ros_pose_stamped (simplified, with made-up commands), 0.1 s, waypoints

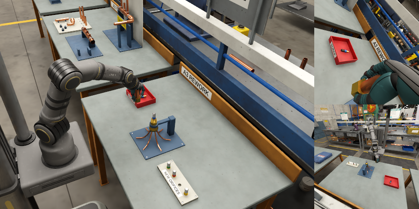R 476 140 191, 0 -1 -100, 87 50 -1, 27, tips 13 18 104, 20 58 105, 5 58 105. Base. Camera 54 -862 1024, 37 69 -63, 89 -45 3
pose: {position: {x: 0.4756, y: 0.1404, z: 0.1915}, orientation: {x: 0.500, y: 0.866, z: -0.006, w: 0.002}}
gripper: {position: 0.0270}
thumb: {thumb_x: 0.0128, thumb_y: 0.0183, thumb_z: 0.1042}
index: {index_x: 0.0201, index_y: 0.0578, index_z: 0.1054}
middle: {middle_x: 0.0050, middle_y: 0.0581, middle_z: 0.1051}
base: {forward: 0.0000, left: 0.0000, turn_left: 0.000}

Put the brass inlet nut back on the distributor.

pose: {position: {x: 0.4842, y: 0.1020, z: 0.2304}, orientation: {x: 0.238, y: 0.971, z: -0.001, w: -0.003}}
gripper: {position: 0.0127}
thumb: {thumb_x: 0.0138, thumb_y: 0.0348, thumb_z: 0.1002}
index: {index_x: 0.0190, index_y: 0.0488, index_z: 0.1032}
middle: {middle_x: 0.0054, middle_y: 0.0515, middle_z: 0.1029}
base: {forward: 0.0000, left: 0.0001, turn_left: 0.000}
